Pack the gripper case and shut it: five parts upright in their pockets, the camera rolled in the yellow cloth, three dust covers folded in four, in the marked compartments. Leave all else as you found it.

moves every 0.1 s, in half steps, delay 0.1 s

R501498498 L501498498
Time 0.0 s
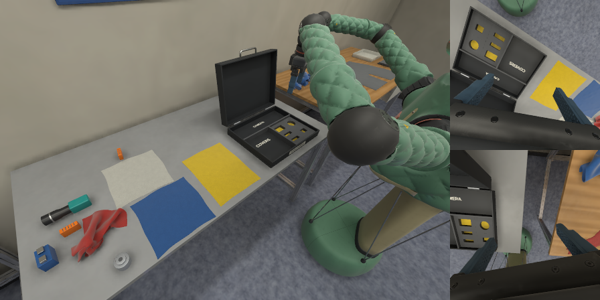C544 R635613570500600500554500584110e754579608 L577598449500600500446500416110e572562324

B500501500
B500505499
R502496497 B501511497
B501516496
B501521495
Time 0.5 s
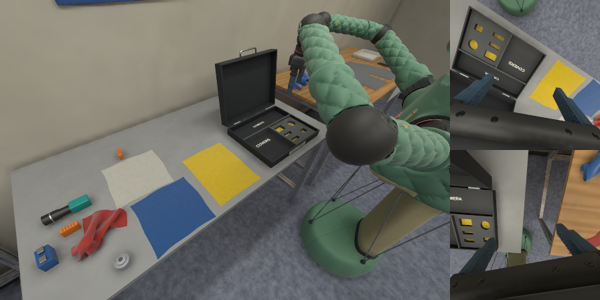C544 R634613568500600500554500584110e753578604 L575598447500600500446500416110e569563322

B501526494
B502532492
B502537491
L501498496 B502541490
B503546489
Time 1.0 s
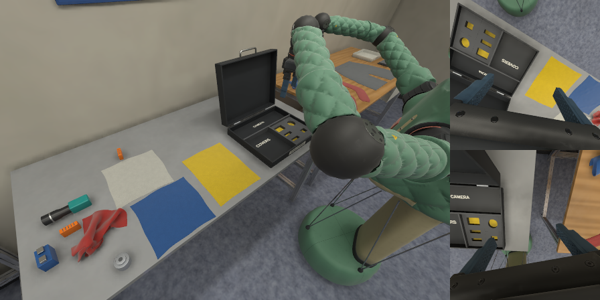C544 R628613556500600500557500582110e748578590 L566598438500600500443500418110e556563313

B503550487
B503553487
B503556486
B504560486
B504563485
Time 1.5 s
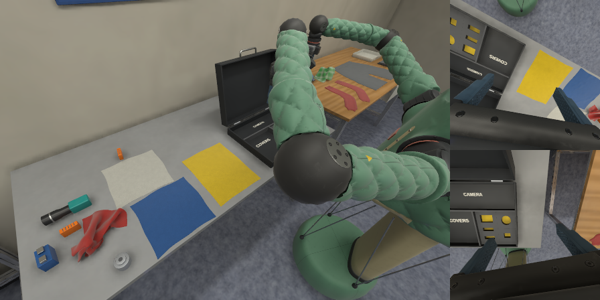C544 R619613539500600500561500580110e740579566 L551598423500600500439500420110e534563299

B504566484
B504566484
B505570483
B505570483
B505571482
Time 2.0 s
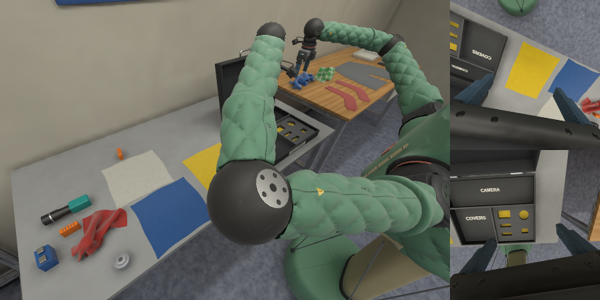C544 R606613519500600500565500576110e730579543 L532598408500600500435500424110e512563286

B504571483
B504570483
B504570483
B504568483
B504566484
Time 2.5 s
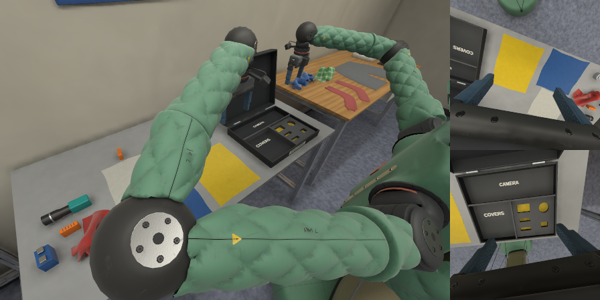C544 R590613497500600500570500572110e716579513 L509598390500600500431500428110e482563271

B505566484
B504564485
B504560485
B504558485
B503554487
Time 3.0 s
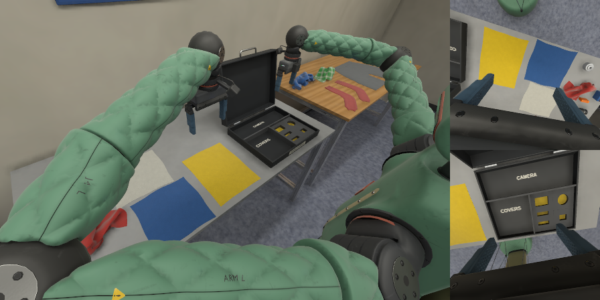C544 R574613477500600500574500567110e699579483 L486598376500600500426500433110e448563257

B503550488
B503547488
B503542489
B502538491
B502533492
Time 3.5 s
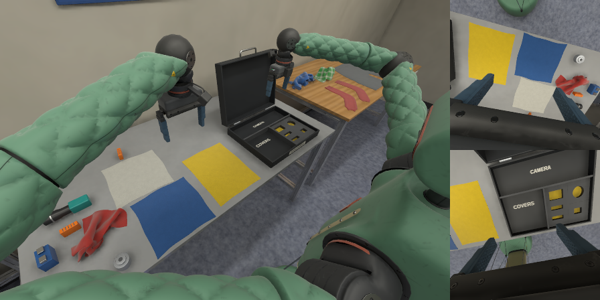C544 R562613465500600500577500564110e687579465 L471598367500600500423500436110e428563250

B501528493
B501522495
B501517496
B501512497
B500506498
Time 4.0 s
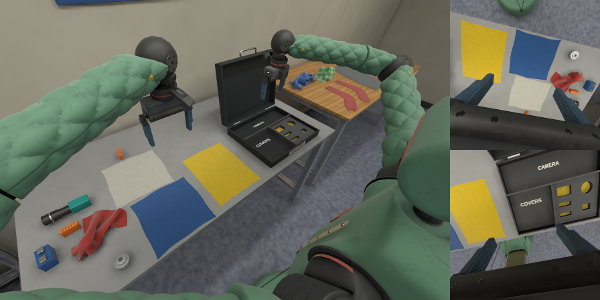C544 R557613459500600500578500563110e682579457 L463598363500600500422500437110e419562247

hold
hold
hold
hold
hold
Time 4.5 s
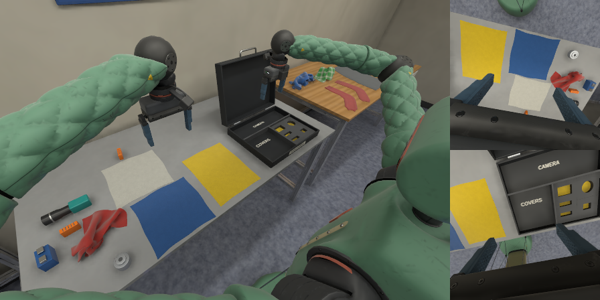C544 R557613459500600500578500563110e682579457 L464598363500600500422500437110e418563246

B500500499
B502498492
B506494478
B511489464
B515485450
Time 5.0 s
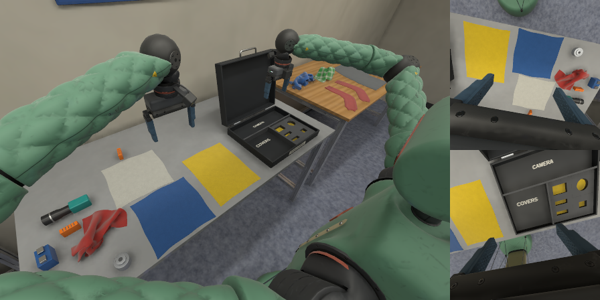C544 R567612464500600500581499558110e692579455 L468598373500600500419500442110e417563261

B518481439
B519479430
B520478427
B520478426
B519480432
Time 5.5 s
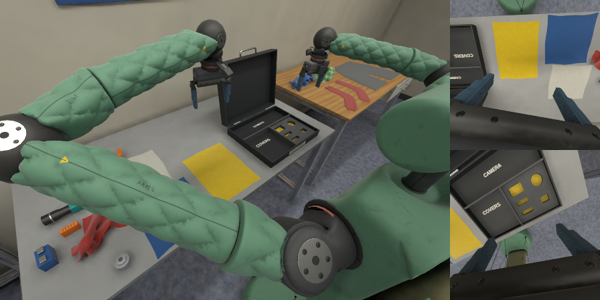C544 R616613482500600500593500537110e735579442 L498598418500600500407500463110e420562320

B517482439
B514485451
B510489464
B505494480
hold
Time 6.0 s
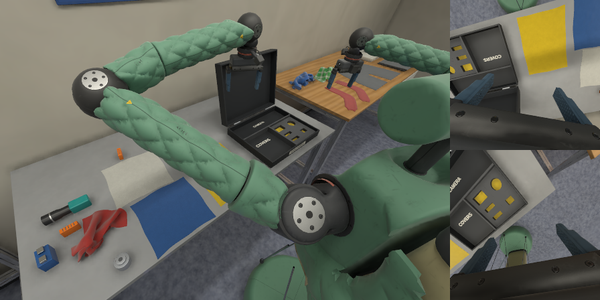C544 R649614486500600500598501522110e759578428 L523598442500600499402499478110e430563356

hold
hold
hold
hold
hold
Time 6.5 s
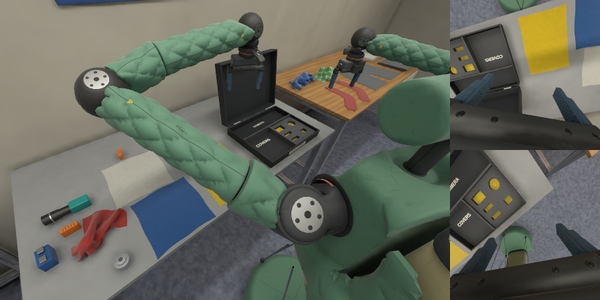C544 R649613486500600500598500521110e760579428 L523598442500600500402500479110e430563358

hold
hold
hold
hold
R501500496 L489502488500494500500
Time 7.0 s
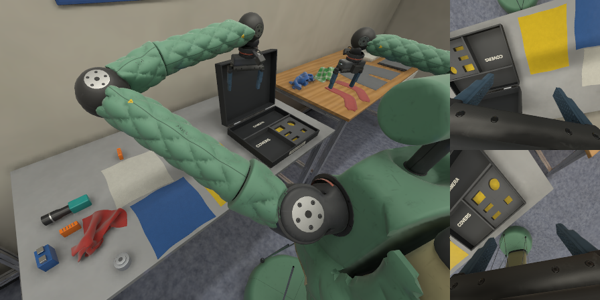C544 R649613486500600500598500522110e760579428 L522598441500600500402500478110e430563357

R504502493502498501500 L476508475500488500497
R506506487503494502500 L455516452500480500500
R509508482506492502500 L437520435500470500495e462538430
R510510478508492503500 L427524426500464500500e459546416
R511512479507492504500 L424528422500462500500e462550408
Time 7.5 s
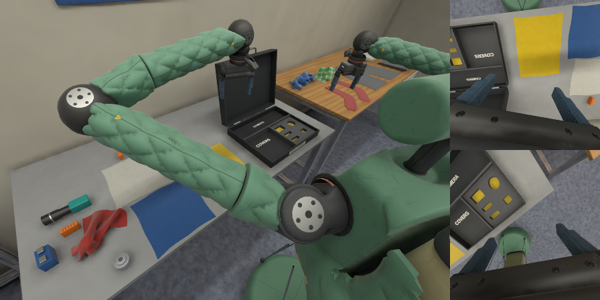C544 R651615483498600504596501526110e764581425 L510603429500600500409500458105e422570341

R512514482507492504500 L423530421500462500500
R514514483505492503500 L423528424500462500496
R512514482505492503500 L425528425500464500500
R512514482507492504500 L423528424499464502500
R513512480508490503500 L424528422499462502500
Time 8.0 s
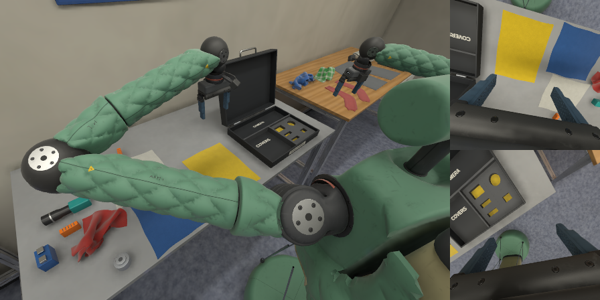C544 R654619479495600508594502533110e768585421 L492611411500600500426501433101e415585319

R513510480508490503500 L426528423500462500495
R513512480505492503500 L426528423500464500500
R514514483505492503500 L424530422499462502500
R514514483507492504500 L429528423497462501500
R514514483507492504500 L432528425497464501496
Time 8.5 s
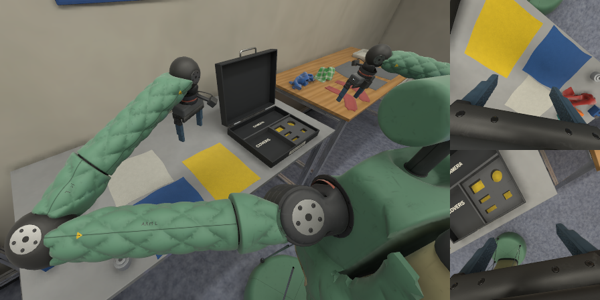C544 R657623474491599514591502541110e774589415 L472619391500600501454500411096e413608291

R514512483505492503500 L440526430500468500500e520574425
R510508485503494502500 L451522440502472501500
R509508487503494502500 L457522446499474502500e520544437
R509510487505494503500 L456526440499474502500e529522423
R513512484505494503500 L450528430499470502495e537522407
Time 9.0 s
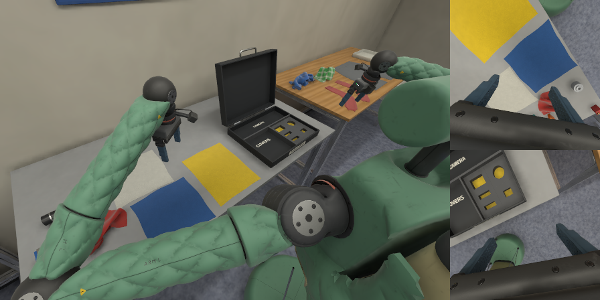C544 R659627470487598518588503547110e779594408 L456627373500600500482500402092e420627265

R515510481508492503500 L447530420500466500500e546528401
R516510479508492503500 L446534415500466500500e553532401
R515512481507492504500 L446540410499466502500e559534402
R512514482505492503500 L450542412499466502495e562534409
R514516483505492503500 L452544409500466500500
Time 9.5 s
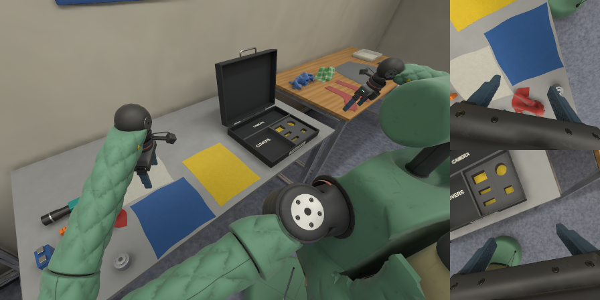C544 R662630465483596523585502553110e784598400 L441637351500600500513500401082e436637238

R514514483507492504500 L455542408500468500500
R515512481507490504500 L457542408499468502500e574536424
R513512480507490504500 L459544409499466502496e576536428
R513514480506492502500 L461546410500466500500e580506421
R512514482506492502500 L462544411500468500500e584452407
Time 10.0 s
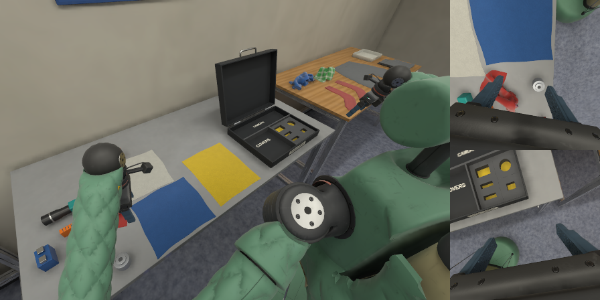C544 R665634460478594527580502560110e789603392 L429650327501600500542500409078e457645215

R514512483505492503500 L461548413499468502497e586414405
R515512481507492504500 L463554414499466502500e583394416
R515514481507492504500 L469566427499472502500e570414436
R512514482507492504500 L479578451502484501500e550466463
R509510487505494503500 L489578473e530504484
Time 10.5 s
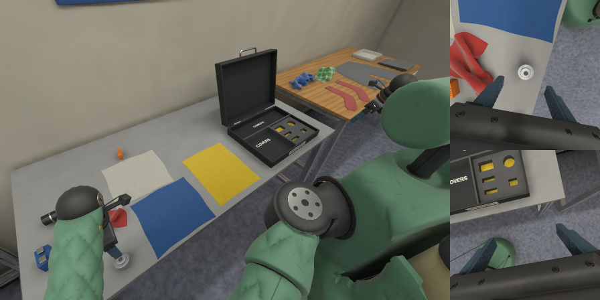C544 R669638456473592530576501565110e792607384 L421664309500600499562499422075e474627198

R505506489503496502500 L495560490500498500500e513508492
R503502492502496501500 L498534496e503508499
L501512498e500502500
Le500498500
hold
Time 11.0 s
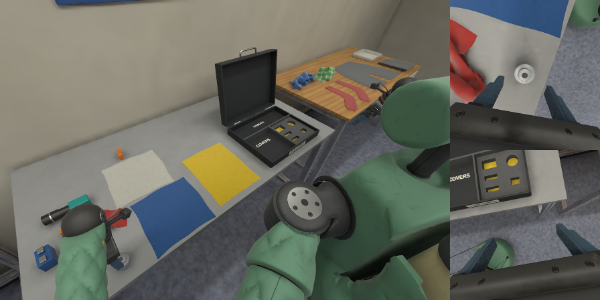C544 R669639455471591531573500568110e794609379 L420675306500600500564499423075e478627195

L501496498
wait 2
R501496496
hold
R502498497
hold
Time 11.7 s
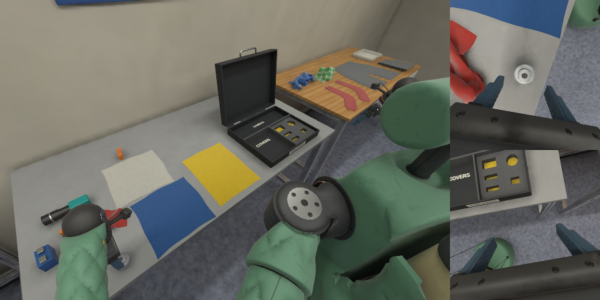C544 R669639454471591531574500568110e794610379 L420675306500600500564500423075e478627195

R501498498
hold
L501502498
L501510498500500500497
L501522498
L499532497e503510499
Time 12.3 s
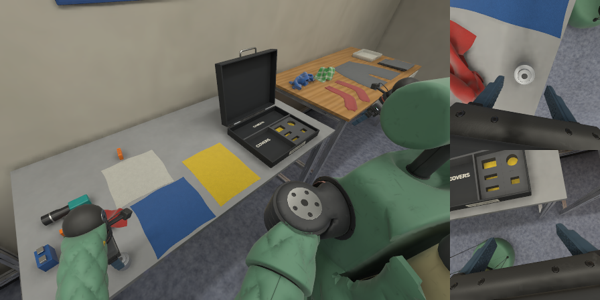C544 R670639454471591531574500568110e794610379 L420676306500600500564500423075e478627195

L499538497e503512499
L498540499502500501497e502510501
L500538500e502512501
L501534498e501508503
L501526498e503508499
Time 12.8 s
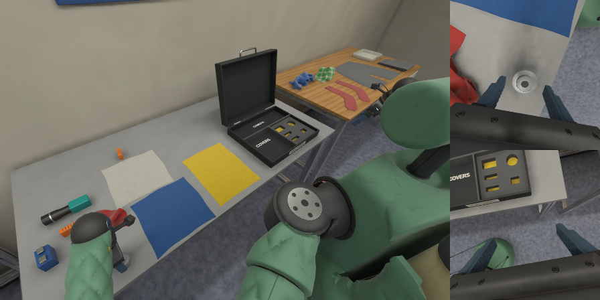C544 R670639454471591531574500568110e794610379 L420686307500600500564500423069e478630195

L501518498
hold
hold
hold
hold
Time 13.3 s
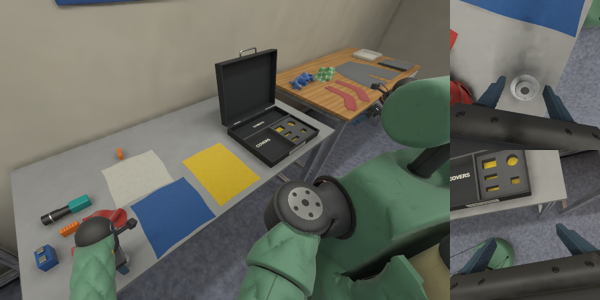C544 R670639454471591531574500568110e794609379 L420691307500600500564500423069e479631195

L499498497500502500494
hold
L501498498500500500494
hold
L501498498500500500494
hold
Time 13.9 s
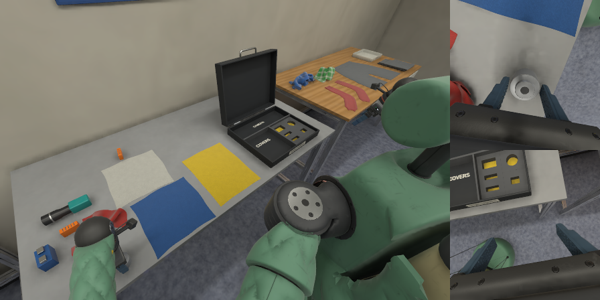C544 R670639454471591531574500568110e794609379 L420691306500600500563500423051e478631195

L500498500500500500494
hold
hold
L501498498500500500494
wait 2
L501488498
L501474498
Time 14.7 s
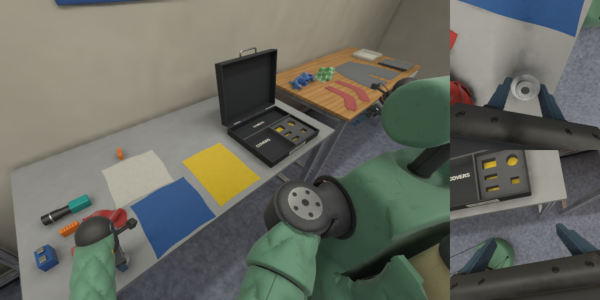C544 R670639454471591531574500568110e794609379 L420690307500600500563500423049e478630196

L501452498e499492497
L500434500e499496497
L504424505e491490503
L510422514e486486507
L521428533
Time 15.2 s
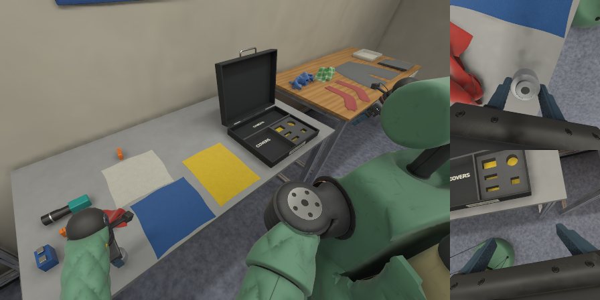C544 R670639454471591531574500568110e794610379 L420676307500600500563500423049e477628196

L530434553
L540456574500500500500e441490536
L549472587e432496546
L553484594e423498560
L553488594e420494567
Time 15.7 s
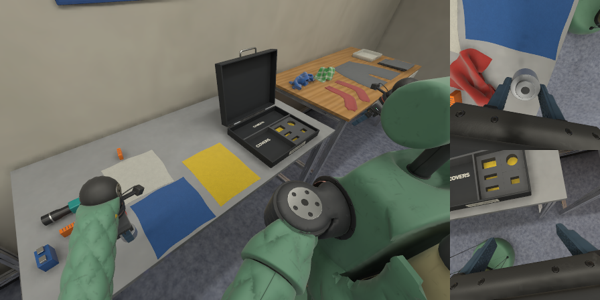C544 R670639454471591531574500568110e794610379 L430664325500600500563500423049e461625207

L557492596e418492575
L557492596e416486581
L553490594e418486590
L555492595e418486597
L557492596e420484605
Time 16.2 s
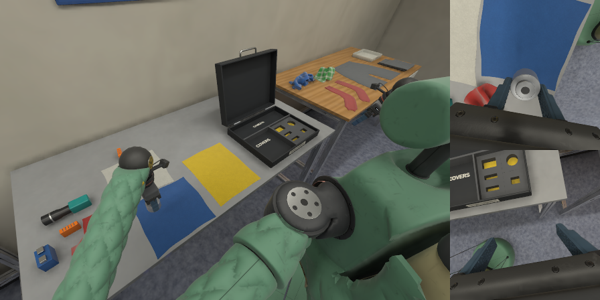C544 R669639454471591531574500568110e794610379 L444663351500600500563500423049e440622228

L559492596e422484612
L561492593e429484613
L563492591e434482619
L564492589e440480625
L565492590e444478633
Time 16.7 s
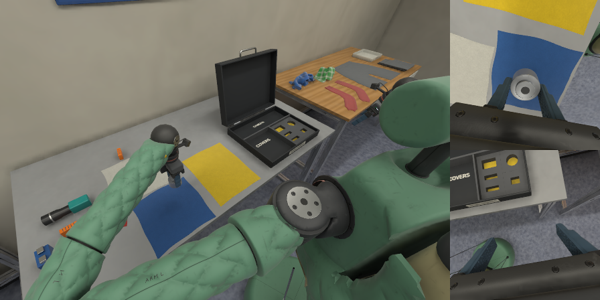C544 R669639454471591531574500568110e795609378 L460662376500600500563500423049e422617259

L568492587e455480635
L570494586
L571494585
L572494583
L576494581
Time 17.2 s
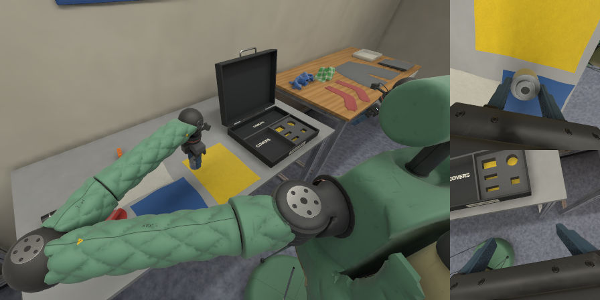C544 R669639454471591531574500568110e795609378 L475661397500600500563500423049e414613287

L577496579
L580496578e500482643
L580496576e508480641
L582496572e515482639
L583498571e521490636
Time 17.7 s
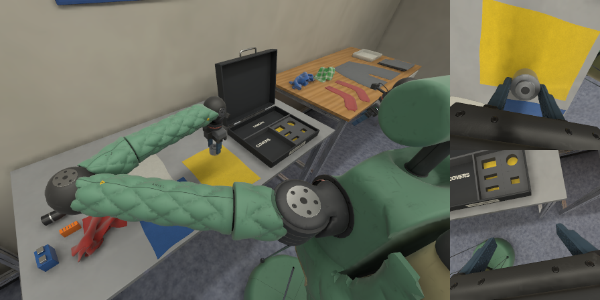C544 R670639454471591531574500568110e795609378 L498661420500600500563500423049e413607331

L586498570e530488637
L587498568
L586496566
L588498567
L588498567e553490620
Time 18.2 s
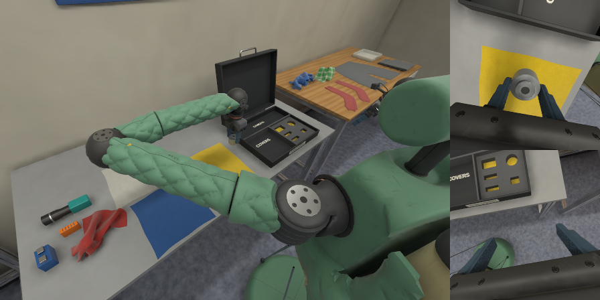C544 R670639454471591531574500568110e795610378 L518661437500600500563500423049e420605358

L586500566
L585498567
L585498567
L586498566
L586500566e574496596
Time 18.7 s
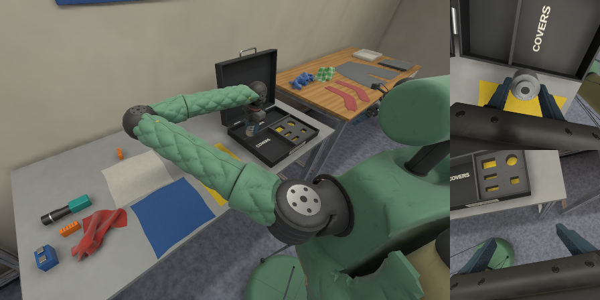C544 R670639454471591531574500568110e795610378 L541662455500600499563500423049e435604387

L588500567
L585498567
L583498566
L585498567
L584498565
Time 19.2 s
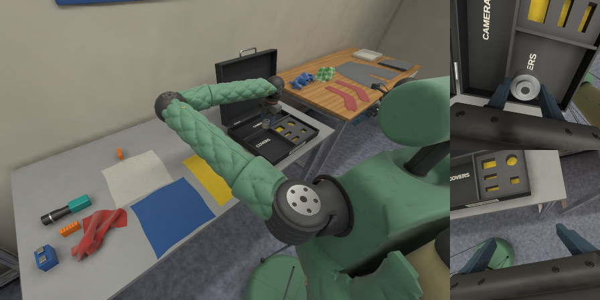C544 R670639454471591531574500568110e795610378 L567663475500600499563500423049e460603414

L586498566e592504572
L583498566e593500566
L583496566
L582500565
L585496567
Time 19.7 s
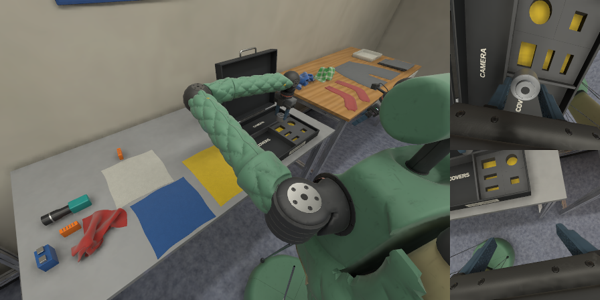C544 R670640454471591531574500568110e795609378 L588664491500600499563500423049e479603427

L587500568
L580504564
L566522553
L550540540
L526552522
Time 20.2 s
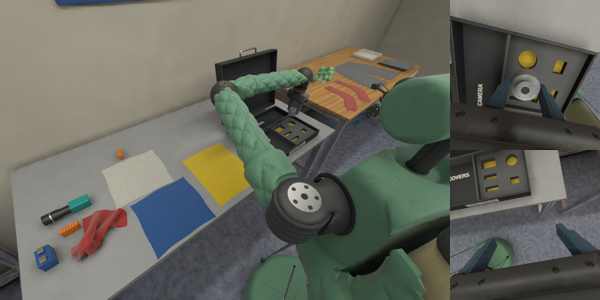C544 R670639454471591531574500568110e795609378 L611668510500600499563500423049e507607440

L509552508
L499542502
L497524498
L497508498
hold
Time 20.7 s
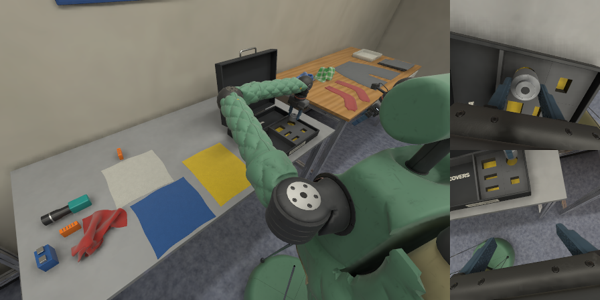C544 R670639454471591531574500568110e795609378 L614679512500600500563500423049e509612441

L499496497
hold
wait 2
L497494498
hold
L497494498
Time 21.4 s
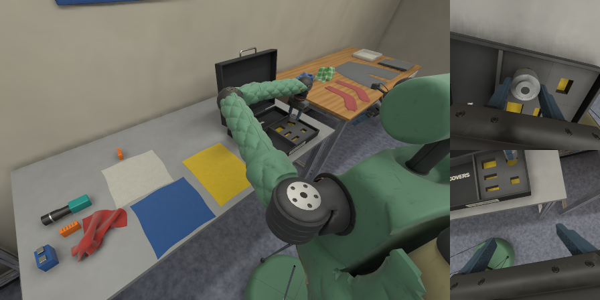C544 R670639454471591531574500568110e795609378 L614679512500600500563500423049e509612441

L498494496
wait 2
L498500496
L498504496
L496512495
L495516492
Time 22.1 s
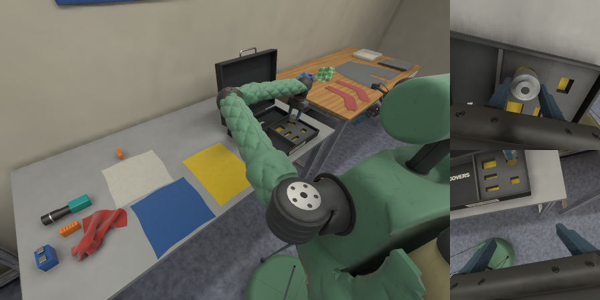C544 R670639454471591531574500568110e795609378 L613680512500600500563500423049e508613441

L495514492
L496506495
hold
L499498497
hold
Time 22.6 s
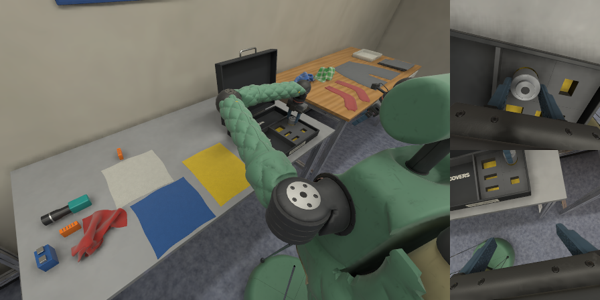C544 R670639454471591531574500568110e795609378 L613683511500600500563500423049e508615441

hold
L497496498
L497500498
L498504499
L499506497
L499508497
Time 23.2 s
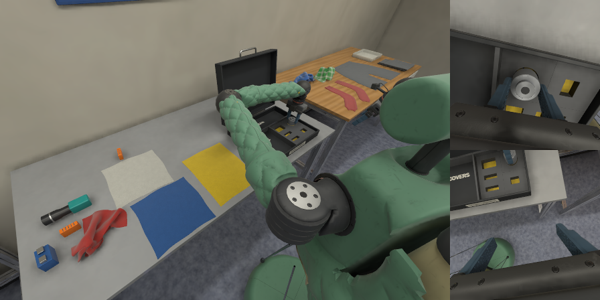C544 R670639454471591531574500568110e795609378 L613684511500600500563500423049e508615441

L499508497
L498508499
L498508499
L499506497
L499502497
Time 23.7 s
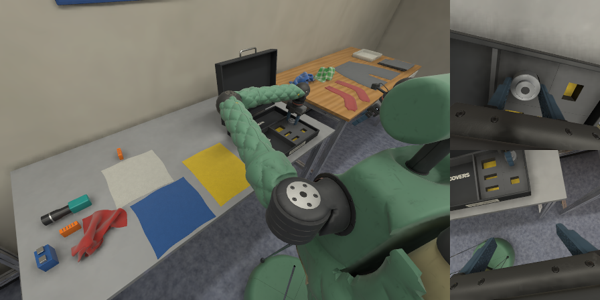C544 R670639454471591531574500568110e795609378 L613688511500600500563500423049e508617441

hold
hold
L498498496500500500510
L498498496500500500509
hold
hold
